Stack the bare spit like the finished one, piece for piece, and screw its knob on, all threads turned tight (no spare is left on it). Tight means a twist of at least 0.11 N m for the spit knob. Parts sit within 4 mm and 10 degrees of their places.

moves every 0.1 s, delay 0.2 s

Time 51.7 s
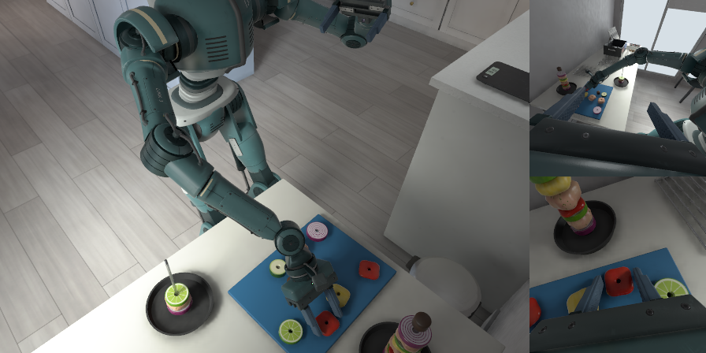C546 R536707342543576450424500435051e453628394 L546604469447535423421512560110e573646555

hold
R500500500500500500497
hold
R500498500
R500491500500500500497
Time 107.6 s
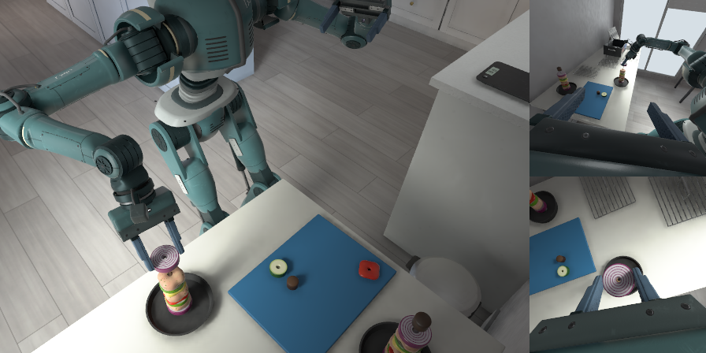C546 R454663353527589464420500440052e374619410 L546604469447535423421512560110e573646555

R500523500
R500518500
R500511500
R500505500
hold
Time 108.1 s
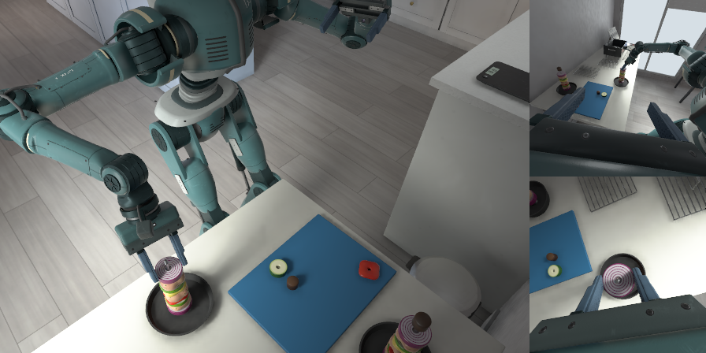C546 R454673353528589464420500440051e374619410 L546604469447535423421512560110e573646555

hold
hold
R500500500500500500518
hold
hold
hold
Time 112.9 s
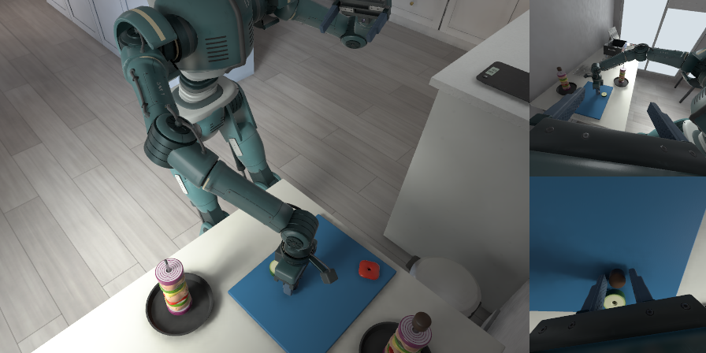C546 R517708365500600500449500414035e455622394 L546604469447535423421512560110e573646555

hold
R500499500
R500490500
R498479499e494483497
R492466498500501500500
R483457498500503500500
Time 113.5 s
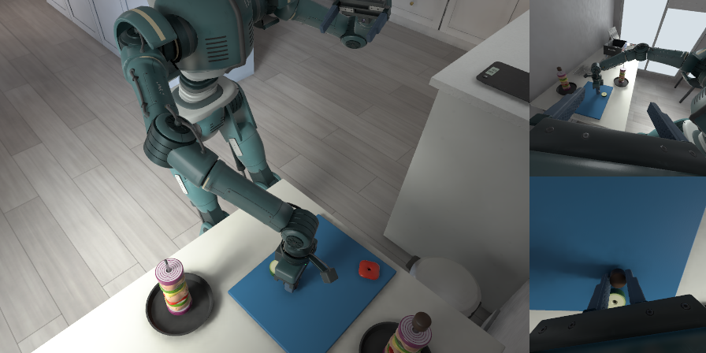C546 R517705365500600500449500414027e454619394 L546604469447535423421512560110e573646555

R471456497500505500500
R461462496500506500500
R457465496500507500500
R456465496501508500500
R456465495501508501500
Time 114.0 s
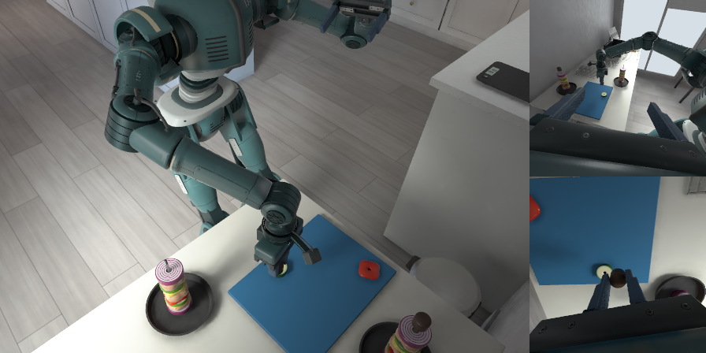C546 R505686364500600499443500418027e439607390 L546604469447535423421512560110e573646555

R456465495500508501500
R455466495500508501500
R455468495500507501500
R452473495501508501500
R450480495501508500500
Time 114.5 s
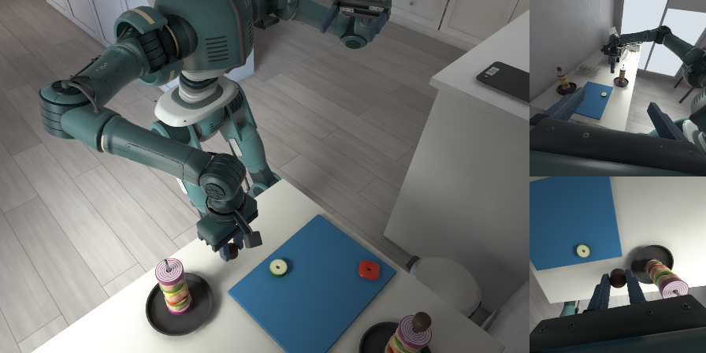C546 R482667361501600500431500427027e413601391 L546604469447535423421512560110e573646555

R451489495500507500500
R457497495500506501500
R469501496500505501500
R481502498500503501500
R490501499
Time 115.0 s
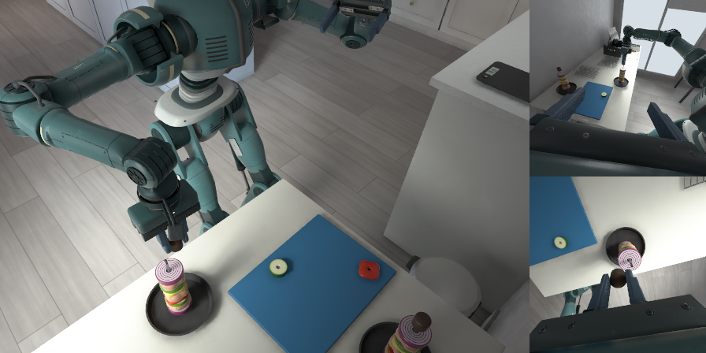C546 R456658359501600500422500437027e392606398 L545604469447535423421512560110e573646555

hold
R499500499
hold
hold
hold
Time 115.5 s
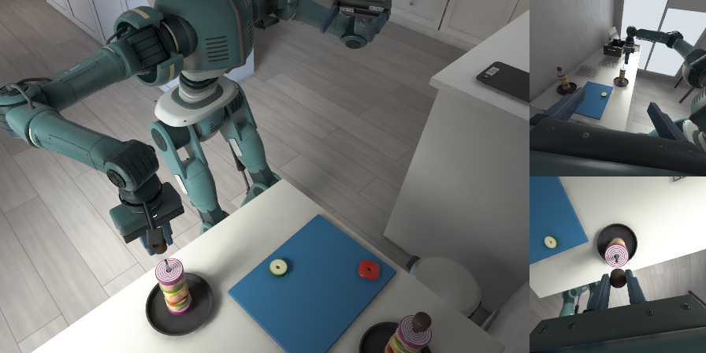C546 R451658358500600500420500439027e389608399 L546604469447535423421512560110e573646555

R503501495
R506502489
R507503489
R505503492
R502504496
R501504498e501497500
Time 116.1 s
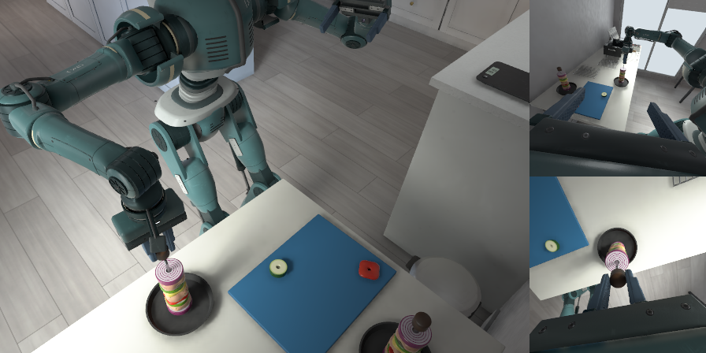C546 R453659354500600500420500439027e392607398 L546604469447535423421512560110e573646555

R500505499500501499500e499497501
R500504500
R500505500500500500500
R500506500
R500507500
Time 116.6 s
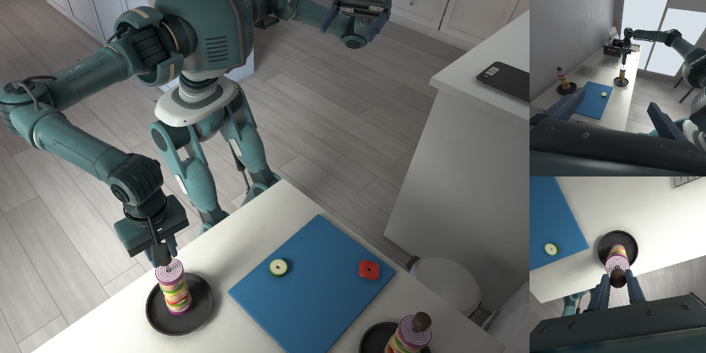C546 R453661353500600500420500440027e392606397 L546604469447535423421512560110e573646555

R500507500
R500504500
hold
hold
R500503500500511500500
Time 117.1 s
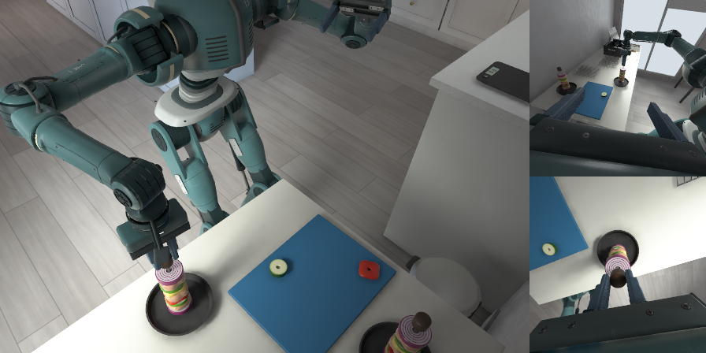C546 R453664353500600500420500440027e393606397 L546604469447535423421512560110e573646555

R500503500500524500500
R500503500500538500500
R500503500500548500500
R501503500500552500500
R501503500500554501500
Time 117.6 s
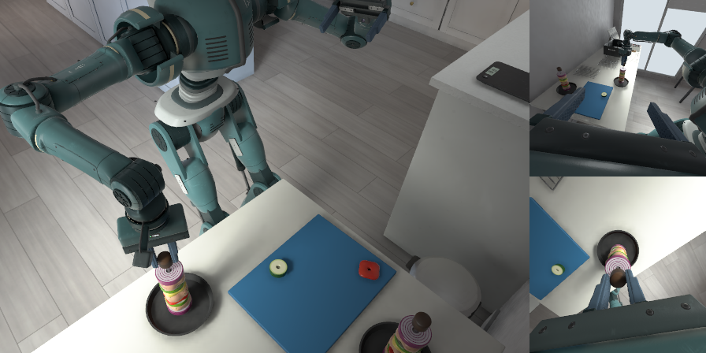C546 R453664353500600500401500487027e392607397 L546604469447535423421512560110e573646555

R501503500500554500500e502498499
R502503499500554500500
R502503499500554500500
R502503499500553500500
R502503499500554500500
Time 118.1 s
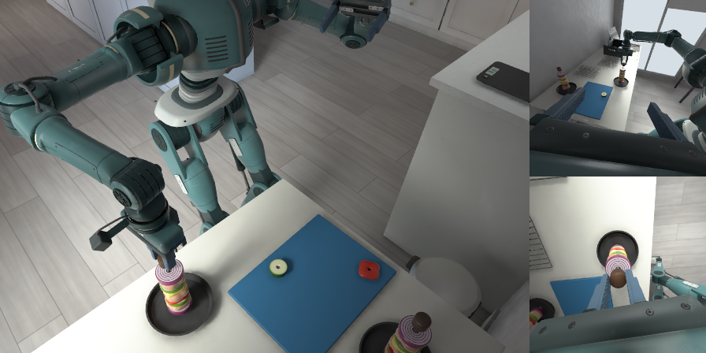C546 R453664353499600500428500570027e392607397 L545604469447535423421512560110e573646555

R502503498500552499500
R502503498500543499500
R502503498499531500500
R501503498499517500500
R500503497500506500500
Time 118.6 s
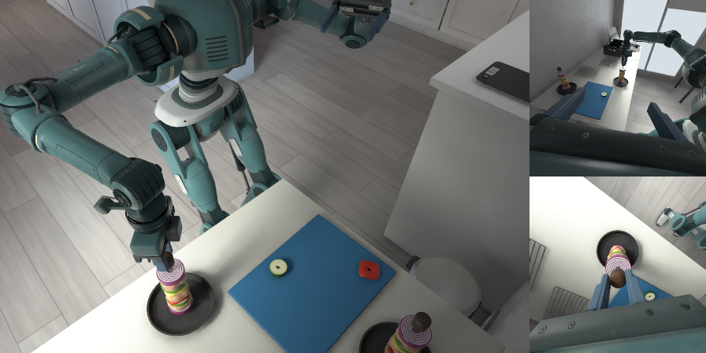C546 R453664354500600500508500600027e393607397 L546604469447535423421512560110e573646555

R499503497
hold
R500501499500500500500
hold
hold
hold
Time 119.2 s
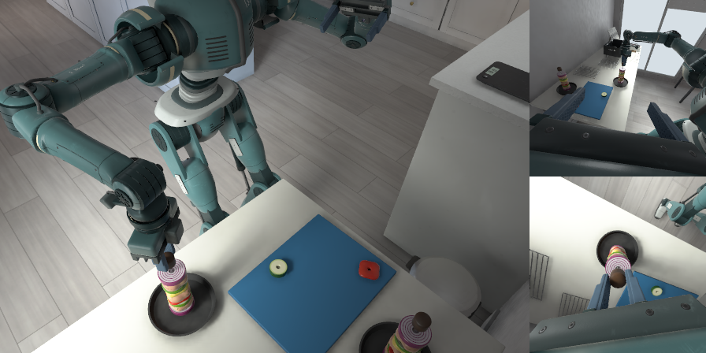C546 R454664354500600500518500598027e393607397 L546604469447535423421512560110e573646555

R500500500
hold
hold
hold
R500500500500500500510
R500500500500500500509
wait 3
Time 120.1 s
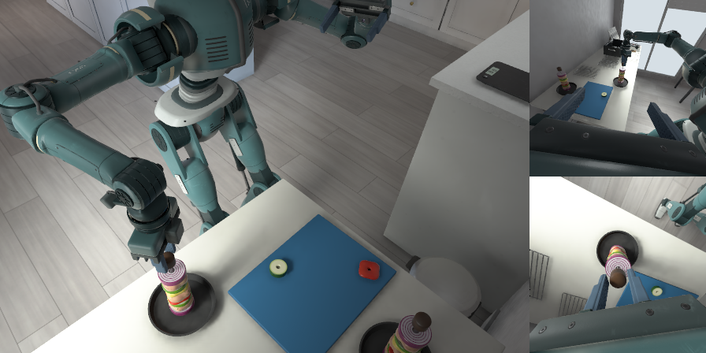C546 R454664354500600500518500598036e393607397 L546604469447535423421512560110e573646555

R499501499500494500500
R499502498500483500500
R499502498500469500500
R500501499500457500500
R500500500500450500500
R500500500500448500500
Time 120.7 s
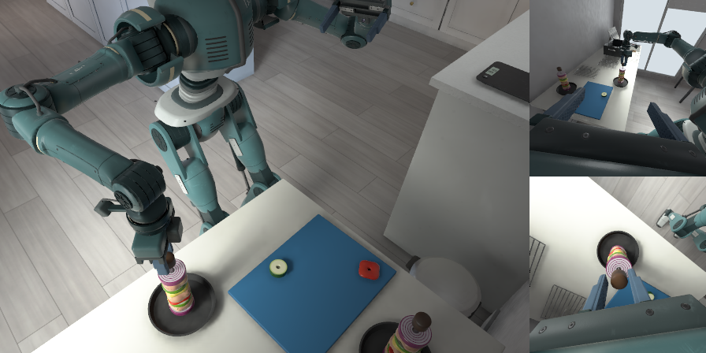C546 R453664353500600500492500600036e393608397 L546604469447535423421512560110e573646555

R499500500500448499500
R499500500500448499500e499498501
R500500500500448500500
R501500500500448500500
R500501500500448500500
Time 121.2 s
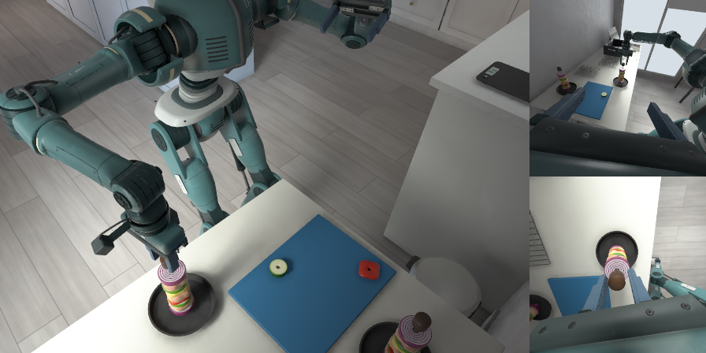C546 R453665353500600500409500542036e393608397 L546604469447535423421512560110e573646555

R500500500500448499500
R500500500500448499500
R499500500500448500500e499498501
R499500501500448500500
R500500500500447500500
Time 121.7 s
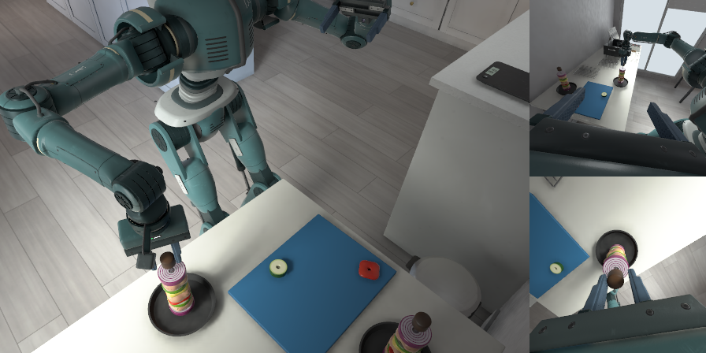C546 R453665353500600500410500456036e393609397 L546604469447535423421512560110e573646555

R500500500500448499500
R500500500500448499500
R500500500500448500500
R500500500500448500500e501497500
R500500500500448500500
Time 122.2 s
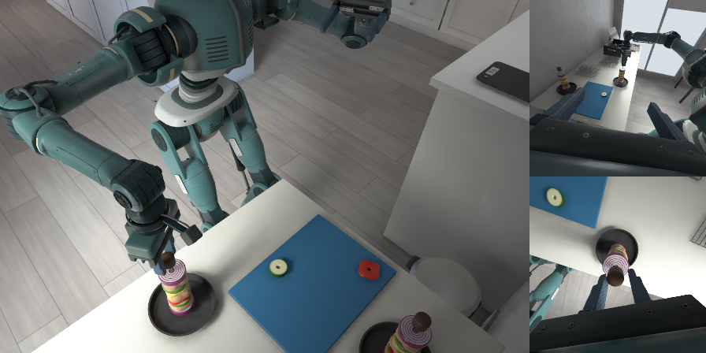C546 R453665353500600500496500400036e392609397 L546604469447535423421512560110e573646555

R500500500500448500500
R500500500500448500500
R500500500500448499500
R500500500500448500500
R500500500500448500500
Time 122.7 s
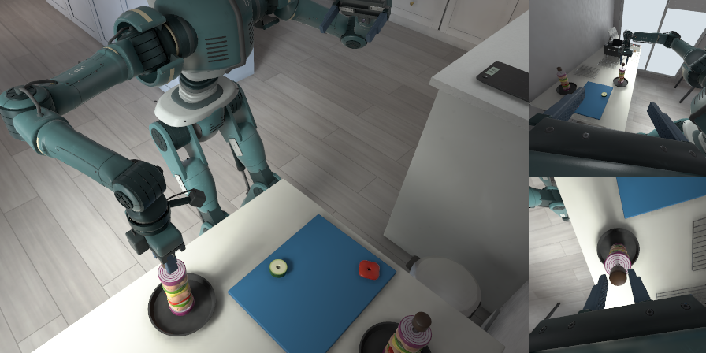C546 R453665353500600500575500434036e393608397 L546604469447535423421512560110e573646555

R500500500500447500500e501497500
R500500500500447500500
R500499500500454500500
R499500501500465500500
R499500500500479500500
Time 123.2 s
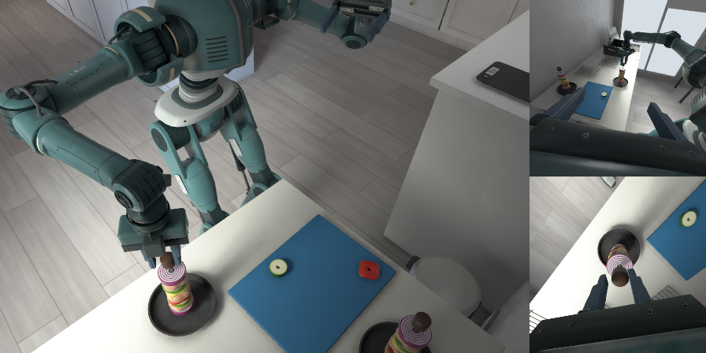C546 R453665353500600500597500526036e393608397 L546604469447535423421512560110e573646555

hold
R500500500
R500500500500500500464
hold
hold
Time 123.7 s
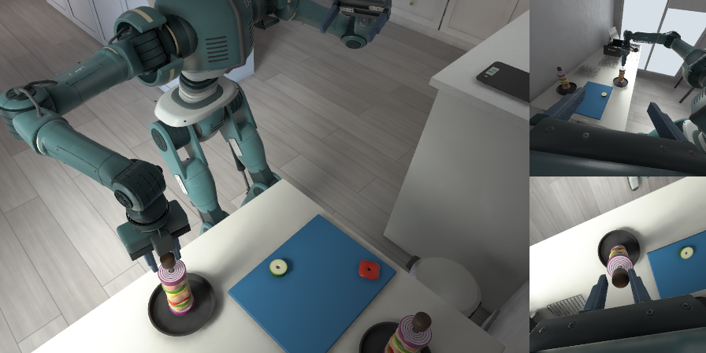C546 R453664353500600500582500557036e392609397 L546604469447535423421512560110e573646555

hold
hold
R499500499500507500500
R499500499500518500500
R499501499500531500500
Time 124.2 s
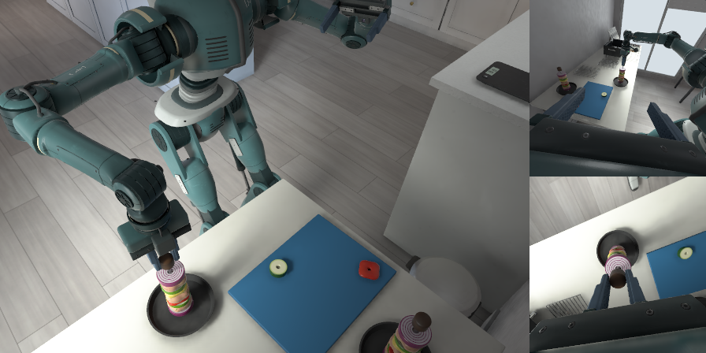C546 R453664353500600500582500558027e392609397 L546604469447535423421512560110e573646555

R499501499500544500500
R498501499500551500500
R498501499500553500500e501496500
R498501499500553501500
R498501499500553501500
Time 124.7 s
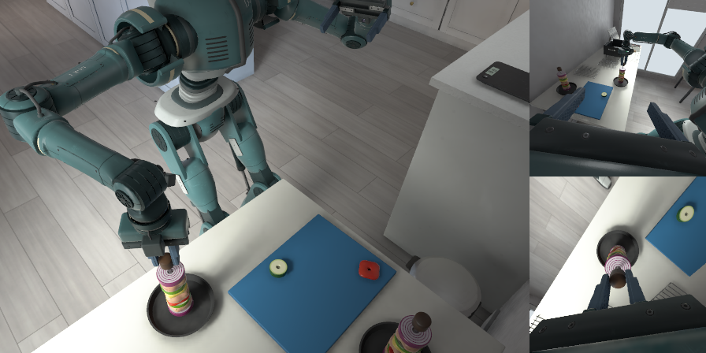C546 R454664353500600500600500499027e392609397 L546604469447535423421512560110e573646555

R498501499500553500500
R498501500500554500500
R498501500500554501500
R498501500501554501500
R498501500501554501500
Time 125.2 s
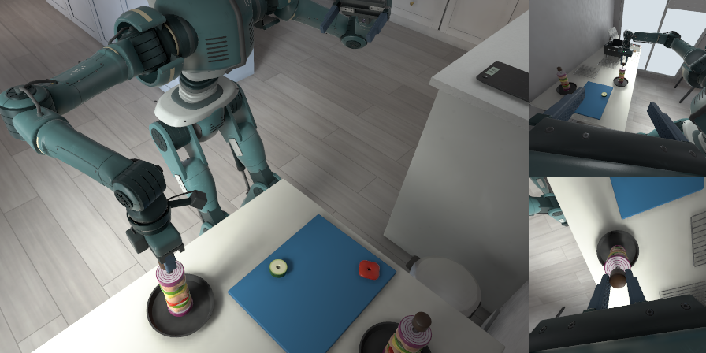C546 R454664353501600500546499411027e392608397 L546604469447535423421512560110e573646555

R498501500500554501500e499498501
R498501501501553501500
R498501501501553501500
R498501501501553501500
R499501501500554500500
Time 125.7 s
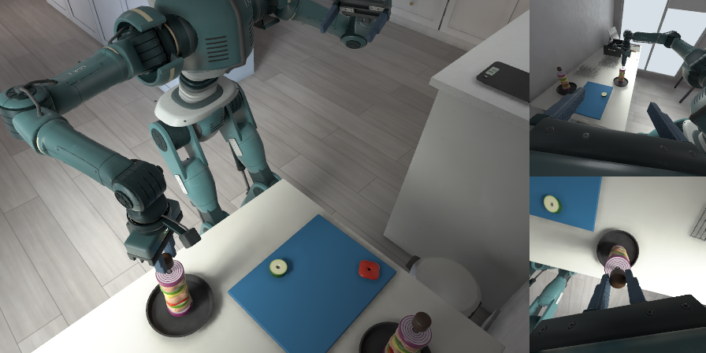C546 R454665353500600500452500413027e393608397 L546604469447535423421512560110e573646555

R499501502500553501500
R499501502501553501500e500496501
R499501502501554500500
R500501502501553500500
R500501502501553500500
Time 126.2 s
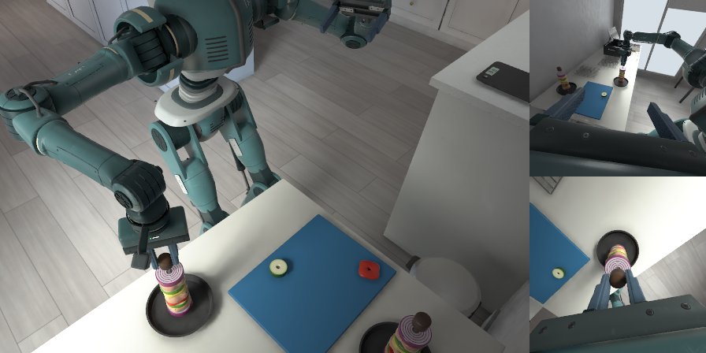C546 R453665353500600499402500483027e392608397 L546604469447535423421512560110e573646555

R500501502501553500500
R500501502501553500500
R500501501501553500500
R501501501501544500500
R501500501501529500500e501497500
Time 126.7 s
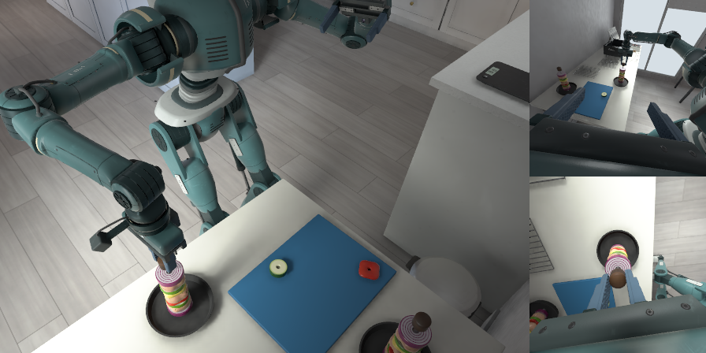C546 R453665353500600499431501572027e392608397 L546604469447535423421512560110e573646555

R501500501501520500500
R501500501501518500500
R501500501500518500500
R501500501500517500500
R501500501501519500500
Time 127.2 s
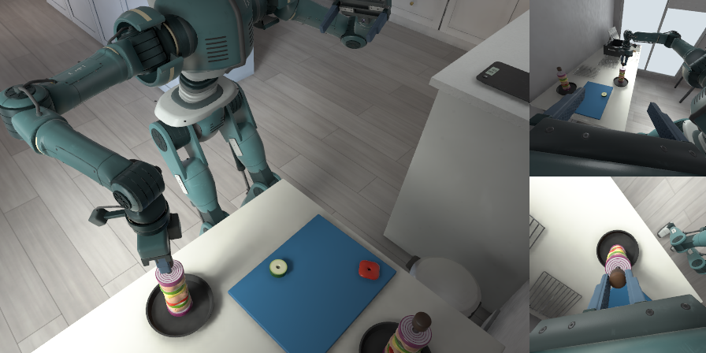C546 R453665353500600500481500598027e392608397 L546604469447535423421512560110e573646555

R501500500501523500500
R501500500500519500500
hold
hold
R501500500500500500510
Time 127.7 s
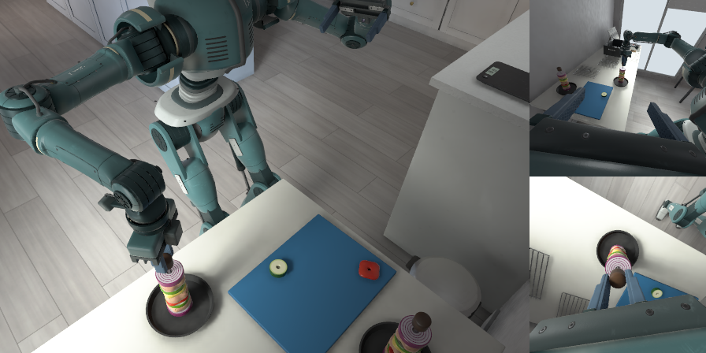C546 R453665353500600500517500598027e392608397 L546604469447535423421512560110e573646555

R501500500500500500509
hold
hold
hold
R500500500500493500500
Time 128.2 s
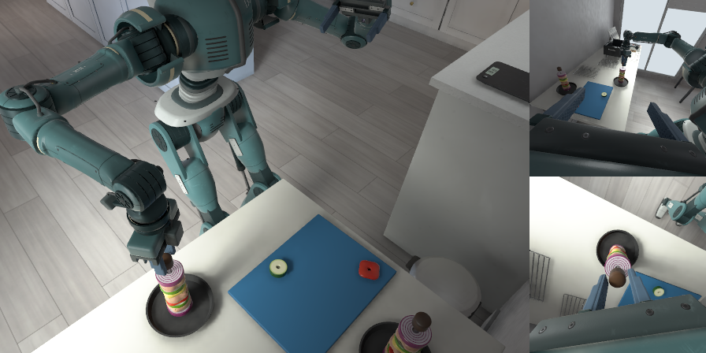C546 R453665353500600500519500598036e393608397 L546604469447535423421512560110e573646555

R500500500500482500500
R500500500500469500500
R500501500500457500500e501497500
R500501500500450500500
R500499500500448499500
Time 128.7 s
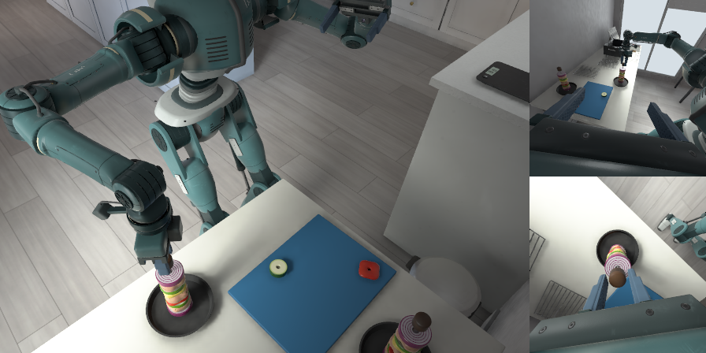C546 R453665353500600500484500599036e393608397 L546604469447535423421512560110e573646555

R499500500501448500500
R500500500500448500500
R501500500500447499500
R500500500500448500500
R499500500500447500500e499498501
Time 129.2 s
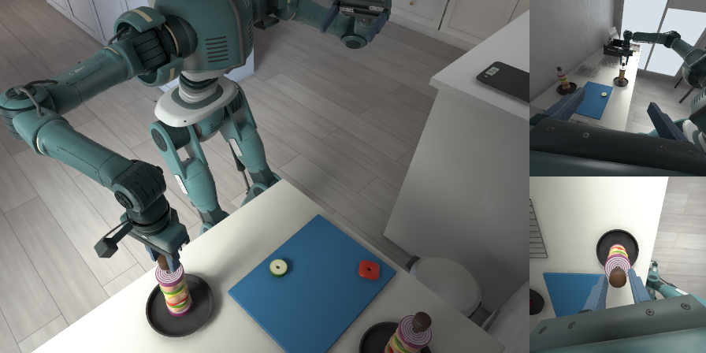C546 R453665353500600500406500533036e392608397 L546604469447535423421512560110e573646555

R500500500500448500500
R500500500500448499500
R500500500500448499500
R500500500500448500500
R500500500500447500500
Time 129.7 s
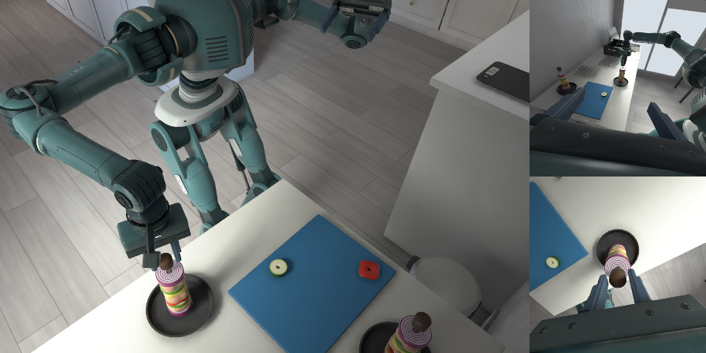C546 R453665353500600500415500448036e392608397 L546604469447535423421512560110e573646555

R500500500500447500500e501497500
R500500500500448500500
R501500500500448499500
R500501500500448499500
R499500500500448500500
